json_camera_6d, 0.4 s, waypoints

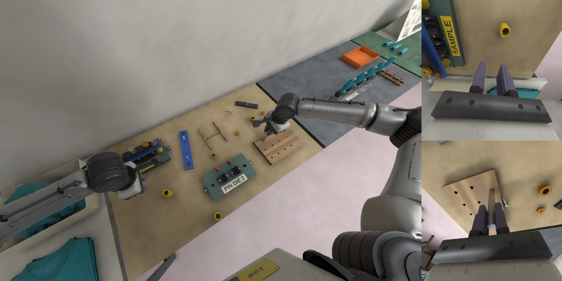R 284 -47 677, 0 46 89, -41 -81 42, 15. L -245 154 489, 0 46 89, 41 81 -42, 25. Base. Head -24 62. Camera 700, 0 -46 -89
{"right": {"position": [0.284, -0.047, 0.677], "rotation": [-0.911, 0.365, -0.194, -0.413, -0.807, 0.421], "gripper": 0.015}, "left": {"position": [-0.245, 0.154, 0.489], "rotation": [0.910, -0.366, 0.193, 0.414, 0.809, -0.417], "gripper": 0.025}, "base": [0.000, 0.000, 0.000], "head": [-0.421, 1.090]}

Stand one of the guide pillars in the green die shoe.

{"right": {"position": [0.252, -0.043, 0.625], "rotation": [-0.962, 0.241, -0.129, -0.274, -0.853, 0.444], "gripper": 0.000}, "left": {"position": [-0.245, 0.154, 0.489], "rotation": [0.910, -0.366, 0.193, 0.414, 0.809, -0.417], "gripper": 0.025}, "base": [0.000, 0.000, 0.000], "head": [-0.421, 1.090]}
